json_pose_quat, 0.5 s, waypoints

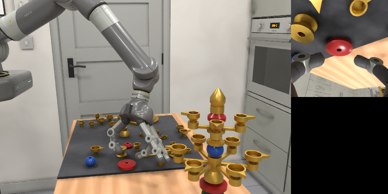R 592 -285 48, -24 -38 -89, 85 -52 0, 52, tips 0 -39 162, 30 123 158, 0 37 164, -30 124 157. Base. Camera 616 -1077 438, 4 97 -25, 100 -5 -2
{"arm": {"position": [0.592, -0.285, 0.048], "rotation": [0.113, 0.849, 0.475, -0.202], "gripper": 0.052, "thumb": [0.000, -0.039, 0.162], "index": [0.030, 0.123, 0.158], "middle": [0.000, 0.037, 0.164], "ring": [-0.030, 0.124, 0.157]}, "base": [0.000, 0.000, 0.000]}

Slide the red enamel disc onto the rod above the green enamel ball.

{"arm": {"position": [0.585, -0.296, 0.029], "rotation": [0.113, 0.851, 0.472, -0.202], "gripper": 0.053, "index": [0.030, 0.125, 0.156], "ring": [-0.030, 0.125, 0.157]}}
